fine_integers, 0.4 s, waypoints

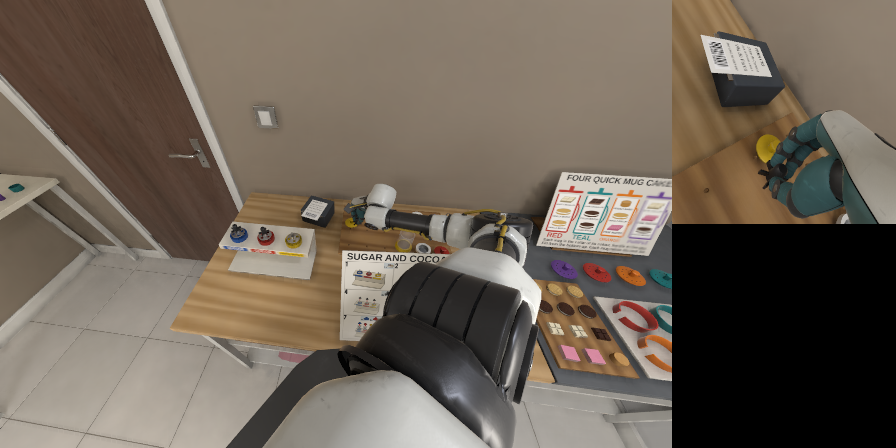R 380 -585 123, 1 -1 -100, 89 -46 1, 6, tips 15 37 123, 24 60 125, 6 56 124, -10 42 56, -21 41 52. Base. Head -49 47. Camera 42 -67 757, 45 -51 -73, -75 -66 0
38026,-58450,12254,26772,16219,71,612,1496,3722,12314,2352,6046,12484,560,5623,12409,-1020,4176,5644,-2149,4101,5151,0,0,0,-8541,8175

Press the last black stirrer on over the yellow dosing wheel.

40889,-50217,18530,27395,15285,106,0,1592,4538,12003,2257,5435,12284,547,5316,12280,-1061,4206,5573,-2114,4120,5139,2,-1,1,-8539,8175
